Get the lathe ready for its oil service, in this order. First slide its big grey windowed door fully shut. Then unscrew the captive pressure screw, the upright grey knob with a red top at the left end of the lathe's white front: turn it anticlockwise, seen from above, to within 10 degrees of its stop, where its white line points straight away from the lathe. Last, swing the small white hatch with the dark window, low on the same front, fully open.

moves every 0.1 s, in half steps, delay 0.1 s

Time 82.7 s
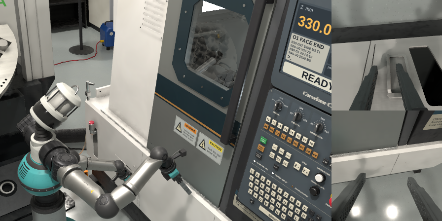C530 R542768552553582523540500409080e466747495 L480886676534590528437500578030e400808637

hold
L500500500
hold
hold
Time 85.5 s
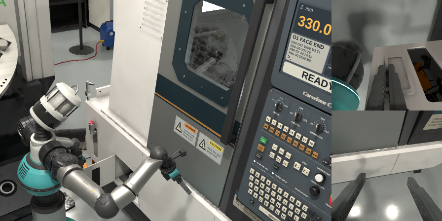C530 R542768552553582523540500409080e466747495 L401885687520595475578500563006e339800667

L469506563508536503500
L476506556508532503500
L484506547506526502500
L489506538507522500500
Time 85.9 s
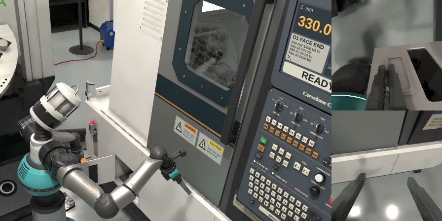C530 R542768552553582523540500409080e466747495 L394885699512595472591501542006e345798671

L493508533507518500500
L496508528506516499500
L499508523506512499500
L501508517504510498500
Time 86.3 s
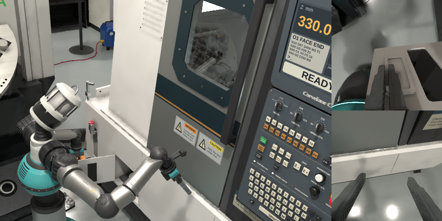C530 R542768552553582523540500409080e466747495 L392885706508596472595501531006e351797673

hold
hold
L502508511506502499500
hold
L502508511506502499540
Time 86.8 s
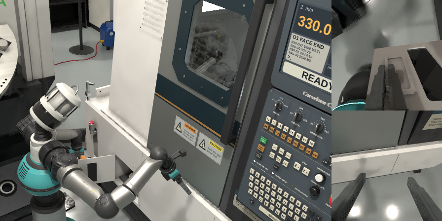C530 R542768552553582523540500409080e466747495 L392885706507596471596501528006e354797674

L502508511506500499540
L503506507504500500540
L500500500503500499540
L499500502503500499534
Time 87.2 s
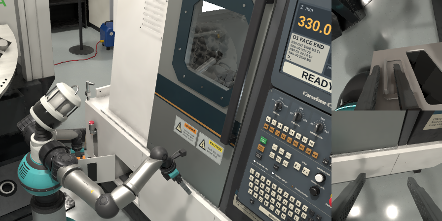C530 R542768552553582523540500409080e466747495 L392886707507596473596500528030e354797674

L499500502500500500500
L500500500
hold
L501498503
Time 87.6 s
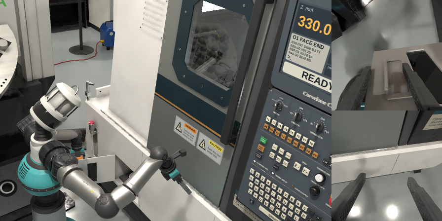C530 R542768552553582523540500409080e466747495 L392886707508596473596500528059e354797674

L495488518
L490472534
L489446536
L490424530
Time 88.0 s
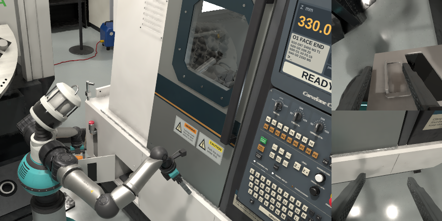C530 R542768552553582523540500409080e466747495 L391881712508596473596500528059e355795675

L493414522
L495418516500502500500
L496426514
L495440511
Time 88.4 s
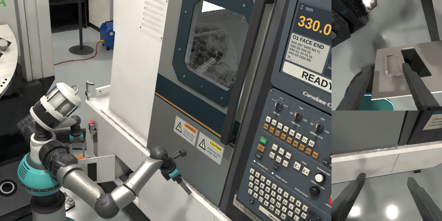C530 R542768552553582523540500409080e466747495 L389864716507596474596500527059e347788679

L498466506
hold
L500500500
hold
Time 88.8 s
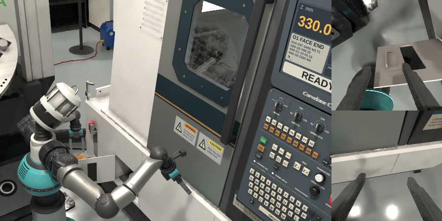C530 R542768552553582523540500409080e466747495 L389857717508596474596500527059e345785680

hold
hold
hold
hold
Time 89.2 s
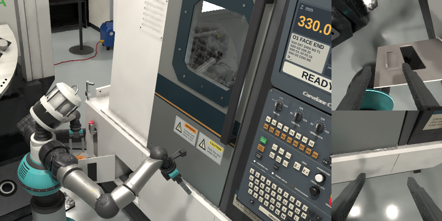C530 R542768552553582523540500409080e466747495 L389858717508596473596500527059e345785680

hold
hold
hold
hold
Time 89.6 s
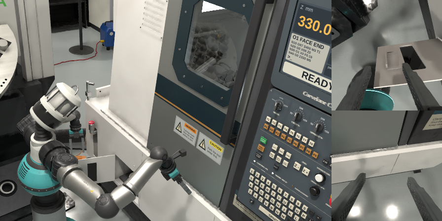C530 R542768552553582523540500409080e466747495 L389858717508596473596500527059e345785680

done
